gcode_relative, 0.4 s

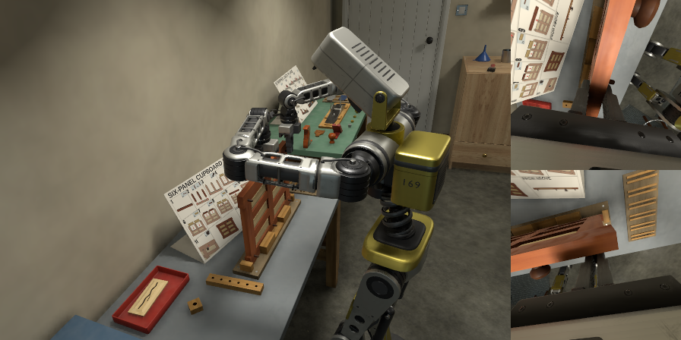R 460 -160 298, 1 1 -100, 20 -98 0, 7. L 449 42 302, 0 0 -100, -98 -21 0, 22. Base. Camera -253 991 947, 54 -69 -48, -81 -57 -9

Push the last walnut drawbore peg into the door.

T1 G91 G1 X8.5 Y1.6 Z-0.1 A0.0 B0.0 C0.0 S0.0
T2 G91 G1 X0.0 Y0.0 Z0.0 A0.0 B0.0 C0.0 S12.0
